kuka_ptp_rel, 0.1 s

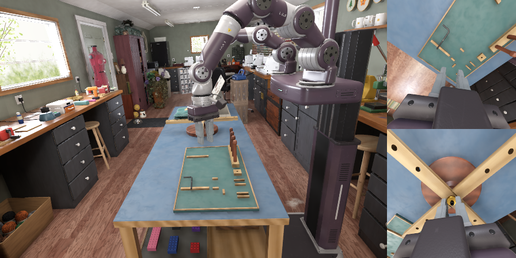R joints 3 52 22 73 -1 33 30, 525 -218 108, 0 -1 -100, -54 -84 1, 20. L joints 20 45 11 85 -6 38 -74, 488 364 192, -2 6 -100, -86 -52 -2, 27. Torso joints 870. Base. Camera 466 1061 484, 8 -94 -34, -100 -6 -7

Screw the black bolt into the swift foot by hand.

R: PTP_REL {A1 -0.03, A2 -0.21, A3 0.18, A4 0.15, A5 0.01, A6 -0.22, A7 -12.01}
L: PTP_REL {A1 -0.58, A2 4.88, A3 -0.45, A4 -4.31, A5 -0.40, A6 -0.01, A7 -4.56}
